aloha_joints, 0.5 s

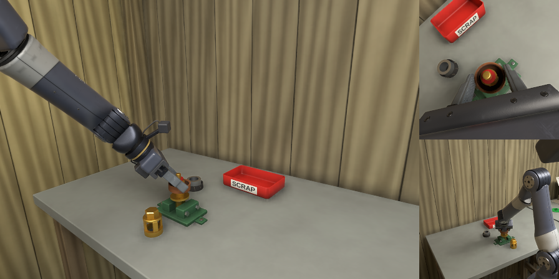R joints 9 22 111 -65 28 -87, 488 -164 91, 43 -50 -75, -75 -66 1, 57. Torso joints 446. Base. Camera -58 -477 374, 89 37 -27, 37 -93 -3
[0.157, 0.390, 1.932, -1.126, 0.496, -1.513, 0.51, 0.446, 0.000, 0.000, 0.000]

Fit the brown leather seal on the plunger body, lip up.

[0.155, 0.419, 1.941, -1.193, 0.483, -1.436, 0.46, 0.446, 0.000, 0.000, 0.000]
